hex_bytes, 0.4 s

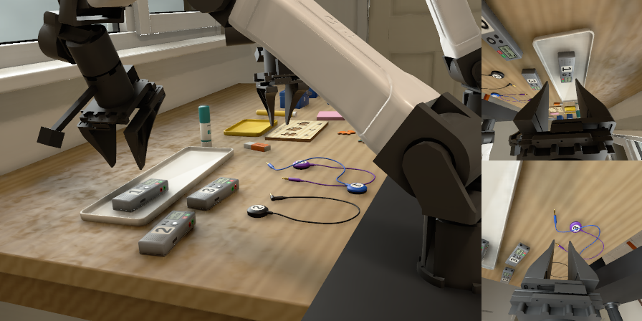R 63 205 960, 4 99 -11, 99 -2 14, 26. L -188 215 757, 19 88 43, -92 0 39, 50. Camera 1082, -1 28 96, 100 5 0

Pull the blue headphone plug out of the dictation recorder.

7F18347977F57FE801A637D77AD7037F9803806542
